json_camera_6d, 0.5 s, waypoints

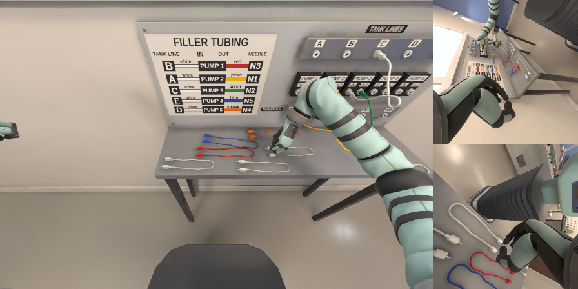R 197 0 520, -30 24 92, -30 89 -33, 0, tips 14 30 91, 16 49 92, 5 37 63. L -441 -15 307, -12 23 96, -97 19 -17, 0, tips 15 -30 90, 16 -48 92, 6 -37 62. Base. Head 0 43. Camera 1379, 0 -65 -76
{"right": {"position": [0.197, 0.000, 0.520], "rotation": [0.904, 0.379, 0.200, -0.302, 0.895, -0.329], "gripper": 0.000, "thumb": [0.014, 0.030, 0.091], "index": [0.016, 0.049, 0.092], "middle": [0.005, 0.037, 0.063]}, "left": {"position": [-0.441, -0.015, 0.307], "rotation": [0.227, 0.953, -0.201, -0.966, 0.195, -0.170], "gripper": 0.000, "thumb": [0.015, -0.030, 0.090], "index": [0.016, -0.048, 0.092], "middle": [0.006, -0.037, 0.062]}, "base": [0.000, 0.000, 0.000], "head": [0.000, 0.749]}

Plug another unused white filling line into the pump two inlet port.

{"right": {"position": [0.113, 0.070, 0.551], "rotation": [0.894, 0.271, 0.357, -0.051, 0.852, -0.520], "gripper": 0.006, "thumb": [0.014, 0.025, 0.091], "index": [0.015, 0.054, 0.092], "middle": [0.005, 0.037, 0.063]}, "left": {"position": [-0.441, -0.015, 0.306], "rotation": [0.227, 0.953, -0.200, -0.966, 0.195, -0.169], "gripper": 0.000, "thumb": [0.015, -0.030, 0.089], "index": [0.016, -0.048, 0.092], "middle": [0.006, -0.037, 0.062]}, "base": [0.000, 0.000, 0.000], "head": [0.000, 0.749]}
